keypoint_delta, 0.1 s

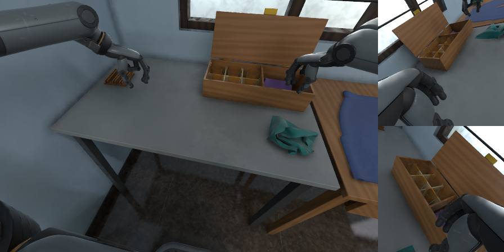R 365 339 484, 0 100 0, -22 0 97, 31, tips 17 23 123, 26 70 125, 6 70 124, -13 40 67. L -180 336 503, 11 98 -14, -78 0 -63, 36, tips 17 -21 123, 26 -73 125, 6 -73 125, -13 -41 66. Base. Head 12 49. Camera 508, 0 75 66, 100 0 0

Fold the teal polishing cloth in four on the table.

R497520490502500506498500495t500500500i500499500m500499500r500500500 L511496499517496484515496499t500500500i500500500m500500500r500500500 B500500500 E500499
